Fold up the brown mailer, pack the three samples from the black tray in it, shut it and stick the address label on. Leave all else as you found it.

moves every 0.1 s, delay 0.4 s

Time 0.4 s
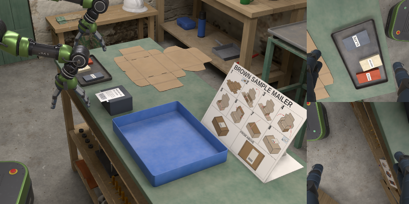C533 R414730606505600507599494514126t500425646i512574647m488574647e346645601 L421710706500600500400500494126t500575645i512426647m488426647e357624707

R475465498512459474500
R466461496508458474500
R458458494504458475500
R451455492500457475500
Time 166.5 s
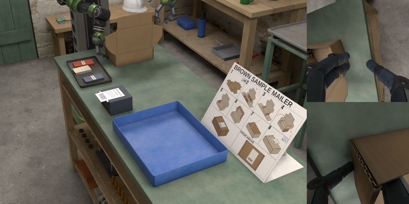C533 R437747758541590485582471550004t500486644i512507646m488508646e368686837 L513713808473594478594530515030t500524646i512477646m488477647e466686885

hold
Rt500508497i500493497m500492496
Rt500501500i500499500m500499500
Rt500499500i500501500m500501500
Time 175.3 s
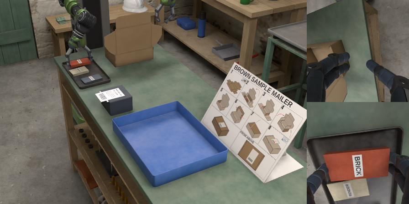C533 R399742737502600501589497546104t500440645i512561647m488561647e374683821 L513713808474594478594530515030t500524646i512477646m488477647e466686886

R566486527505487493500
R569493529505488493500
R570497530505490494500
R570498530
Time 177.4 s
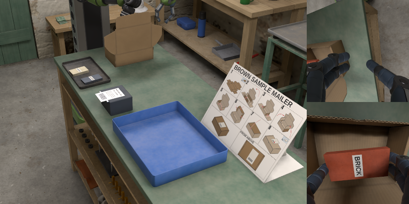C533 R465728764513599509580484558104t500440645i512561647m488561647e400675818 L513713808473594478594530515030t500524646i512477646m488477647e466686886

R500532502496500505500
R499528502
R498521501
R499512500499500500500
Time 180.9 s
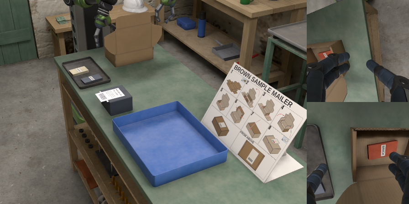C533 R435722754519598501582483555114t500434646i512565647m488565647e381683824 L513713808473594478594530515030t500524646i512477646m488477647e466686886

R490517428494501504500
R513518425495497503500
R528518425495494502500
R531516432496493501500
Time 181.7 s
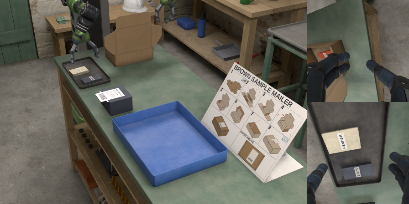C533 R413731714511599491587495550114t500434646i512565647m488565647e382676804 L513713808474594478594530515030t500524646i512477646m488477647e466686886

R502499499499499500500
hold
hold
hold
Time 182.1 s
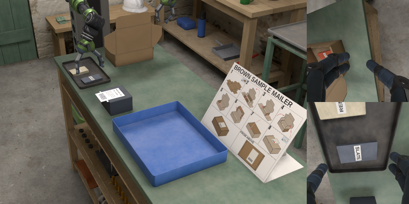C533 R420734698511599489584497554114t500434646i512565647m488565647e390665790 L513713808474594478594530515030t500524646i512477646m488477647e466686886

hold
R501510501
R501520501
R501528501
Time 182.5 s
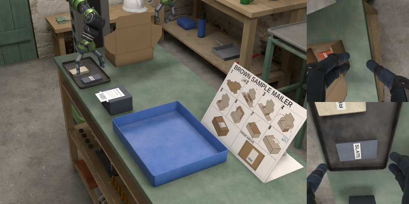C533 R421734698511599488583497555114t500434646i512565647m488565647e390665790 L513713808474594478594530515030t500524646i512477646m488477647e466686886

R501530501
R501526500
R500520501
R499511501
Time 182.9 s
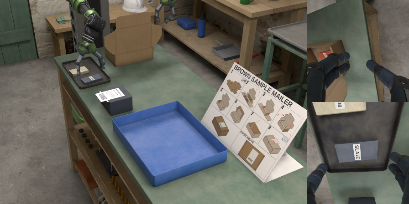C533 R421737698511599488583498555114t500434646i512565647m488565647e391664789 L513713808474594478594530515030t500524646i512477646m488477647e466686886

hold
hold
hold
hold
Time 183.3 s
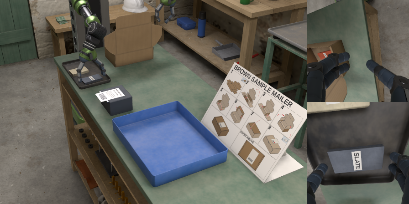C533 R421747697511599489583497555114t500434646i512565647m488565647e393660786 L513713808474594478594530515030t500524646i512477646m488477647e466686886

hold
hold
R500498502
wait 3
Rt500503500i500496500m500496500
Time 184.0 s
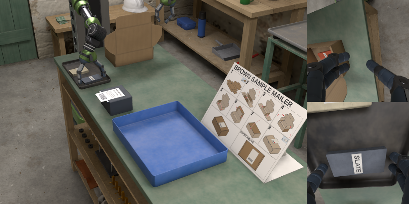C533 R421748697511599488583498555114t500434646i512565647m488565647e393660785 L513713808474594478594530515030t500524646i512477646m488477647e466686886

Rt500504500i500495500m500495500
Rt500504500
Rt500504500i500496500m500495500
Rt500504500i500495500m500495500
Rt500504500m500495500
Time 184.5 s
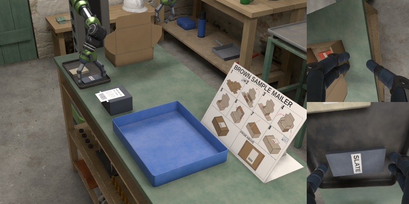C533 R421748697511599488583498555111t500435646i512564647m488563647e393660785 L513713808474594478594530515030t500524646i512477646m488477647e466686886

Rt500504500i500495500m500495500
Rt500501500i500495500m500495500
Rt500499500i500495500m500499500
Rt500508501i500495501m500494501
Rt500519501i500489501m500488501
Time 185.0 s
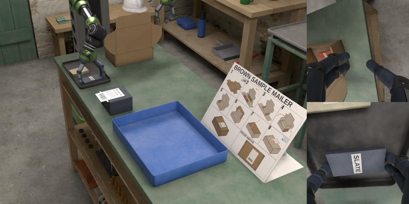C533 R421748697511599488583498555098t500441646i512557647m488556647e393660785 L513713808474594478594530515030t500524646i512477646m488477647e466686886

Rt500527500i500484501m500482501
Ri500482501
Rt500525499i500481500m500480500
Ri500480500
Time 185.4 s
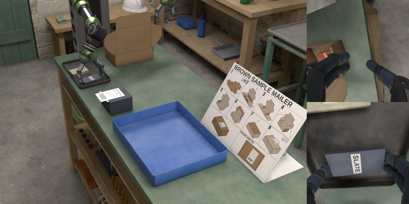C533 R421748697511599488583498555096t500441646i512555647m488555647e393660785 L513713808474594478594530515030t500524646i512477646m488477647e466686886

Rm500479500
R499497503
R495486509500501500500
R491474517500502500500
R487464525500503499500
R481463539501504499500i500476500m500488500
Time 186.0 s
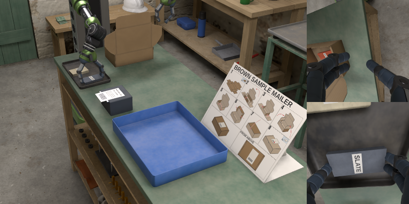C533 R421748697511599488583497555094t500444645i512555647m488555647e393660785 L513713808474594478594530515030t500524646i512477646m488477647e466686886

R475464554501505498500
R470466565501506498500
R470468570501507498500
R485470571502504497500
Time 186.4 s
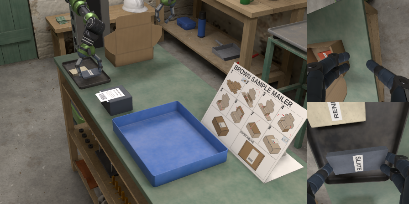C533 R419740703511599488585497553090t500446645i512557647m488549647e389667793 L513713808473594478594530515030t500524646i512477646m488477647e466686886

R507473569503500496500
R532478563504495495500
R551483555504492494500
R563488549504492494500
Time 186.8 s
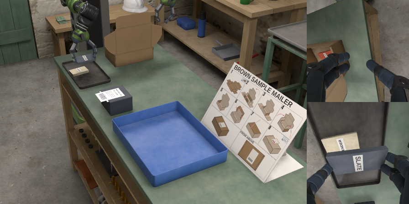C533 R409729723513598488588495547090t500446645i512557647m488549647e379680812 L513713808473594478594530515030t500524646i512477646m488477647e466686886

R569491544504493495500
R573494539503497496500
R576497534502501498500
R579501530501505499500
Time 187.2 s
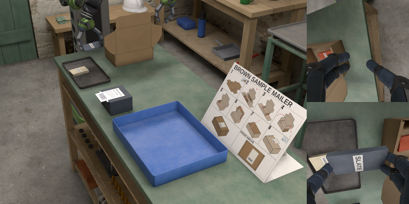C533 R419722744519598492585488551090t500446645i512557647m488549647e375684825 L513713808474594478594530515030t500524646i512477646m488477647e466686886

R578505528500506499500
R564512523499506500500
R544520517499504501500
R523519510
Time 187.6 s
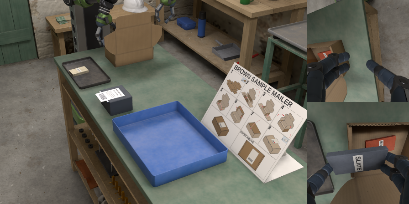C533 R443721757522597496583484553090t500446645i512557647m488549647e381683826 L513713808474594478594530515030t500524646i512477646m488477647e466686886

hold
hold
hold
hold
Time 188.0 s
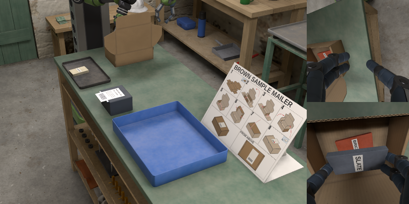C533 R464726764521598493586485548090t500446645i512557647m488549647e394679823 L513713808473594478594530515030t500524646i512477646m488477647e466686886

hold
hold
hold
R499499500
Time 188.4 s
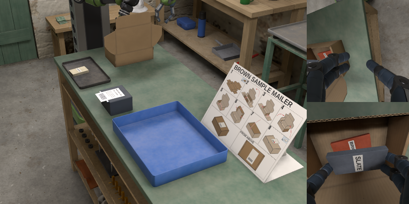C533 R465728765521598493587485548090t500446645i512557647m488549647e396678823 L513713808473594478594530515030t500524646i512477646m488477647e466686886

hold
hold
R499499500
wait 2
R499512501498501503500
R499525501496502507500
R499535502496502509500
R499537502496502508500
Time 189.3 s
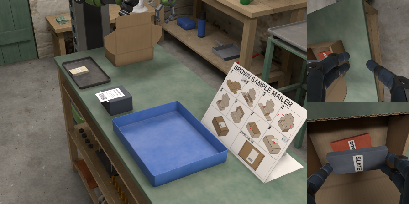C533 R465728764521598493587485548090t500446645i512557647m488549647e396678822 L513713808473594478594530515030t500524646i512477646m488477647e466686886

R499533501497501506500
R499525501
R499514501
hold
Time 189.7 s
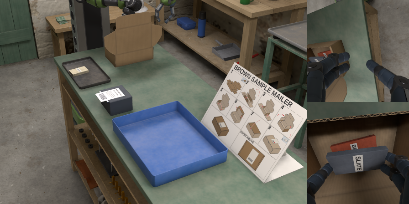C533 R465736764514599490588493547090t500446645i512557647m488549647e398677822 L513713808474594478594530515030t500524646i512477646m488477647e466686886

hold
R498504501
hold
hold
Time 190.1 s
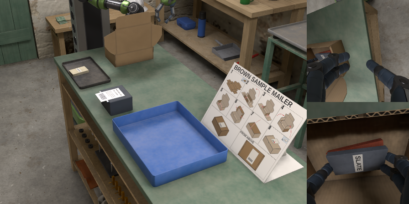C533 R465743764510599487589497546090t500446645i512557647m488549646e401676822 L513713808473594478594530515030t500524646i512477646m488477647e466686886

hold
R498502501t500517501i500482501m500491501
R498501501t500506501i500494501m500497501
R498500501t500499500i500501500m500501500
Rt500498500i500502500m500502500
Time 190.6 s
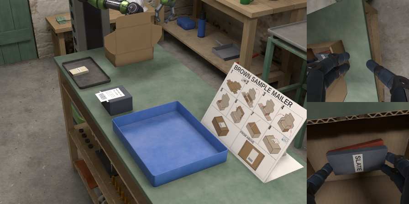C533 R465744764511599487589496546090t500446645i512557647m488550646e400676822 L513713808473594478594530515030t500524646i512477646m488477647e466686886

Rt500496500i500503500m500503500
Rt500496500i500504500m500505500
Rt500489500i500512500m500516500
Rt500490500i500509500m500518500
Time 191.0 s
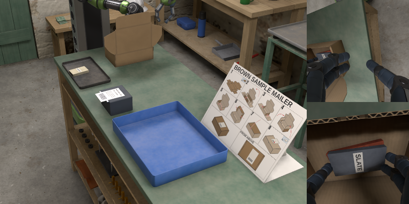C533 R465744764511599488589496546092t500445646i512558647m488550646e400676822 L513713808473594478594530515030t500524646i512477646m488477647e466686886

Ri500504500m500520499
Rm500507500
Rm500500501
Rm500496501
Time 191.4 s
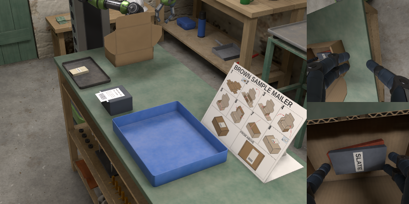C533 R465744764510599488589497546108t500437646i512566647m488558647e400676822 L513713808473594478594530515030t500524646i512477646m488477647e466686886

R498485502501498498500t500508500i500493500m500491500
R497462503504496495500t500512500i500489500m500488500
R488445502508494489500t500512500i500489500m500489500
R472441498511494483500t500511500i500489500m500489500
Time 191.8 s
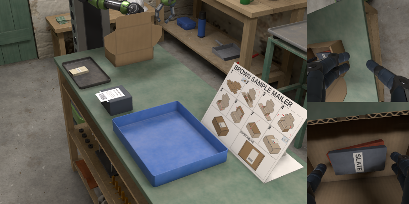C533 R465744764510599488589497546119t500432646i512567647m488570647e401676822 L513713808473594478594530515030t500524646i512477646m488477647e466686886

R454452491512498480500t500511500i500489500m500488500
R439468483510505481500t500510500i500489500m500489500
R430481477507512483500t500504500i500496500m500495500
R427489474505516485500t500504500i500496500m500495500
